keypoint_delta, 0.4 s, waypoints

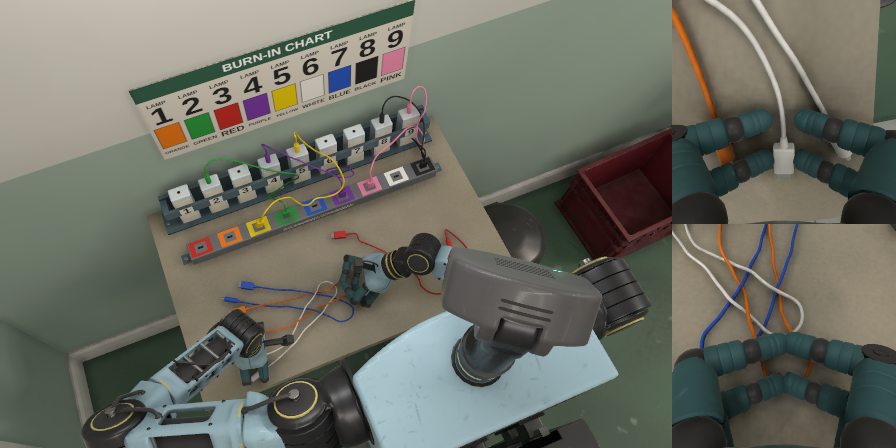R 3 1313 439, -72 69 -8, -12 -1 99, 0, tips 19 -4 110, 19 7 111, -19 5 109, -19 -6 109. L -190 1332 283, 0 100 0, 14 0 -99, 14, tips 19 14 109, 19 -16 109, -19 -15 109, -19 15 109. Base. Camera 2125, -1 91 41, 100 1 0

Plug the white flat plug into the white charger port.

R501503501499500500499500500t500507494i500489491m500490493r500510494 L499503500498501513502501486t500492500i500507500m500499500r500501500 B500500500
